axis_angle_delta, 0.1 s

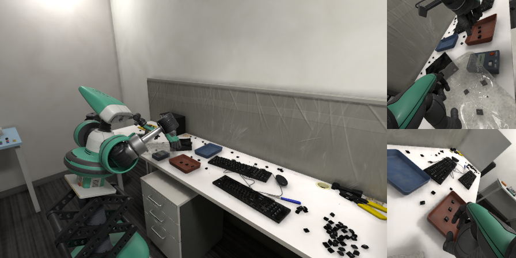R 554 -90 88, 1 1 -100, 11 -99 0, 10, tips 18 29 106, 18 64 108, 6 43 74, -10 40 66, -21 39 59. L 546 197 85, -1 -1 -100, -70 71 0, 27, tips 17 -18 107, 17 -75 108, 6 -43 74, -10 -40 66, -21 -39 59. Base. Camera -287 -1120 702, 67 67 -33, 70 -71 -1

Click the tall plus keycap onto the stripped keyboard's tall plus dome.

right position: 0.0 -0.1 0.0; rotation: 0.96 -0.28 0.07 0.1; gripper: 1.0; thumb: 0.0 0.0 0.0; index: 0.0 0.0 0.0; middle: 0.0 0.0 -0.1; ring: 0.0 0.0 0.0; little: 0.0 0.0 0.0
left position: 0.0 -0.1 0.1; rotation: 0.95 -0.31 -0.02 0.1; gripper: 2.7; thumb: 0.0 0.0 0.0; middle: 0.0 0.0 0.0; ring: 0.0 -0.1 -0.1; little: 0.0 0.0 0.0
base: 0.0 0.2 0.0
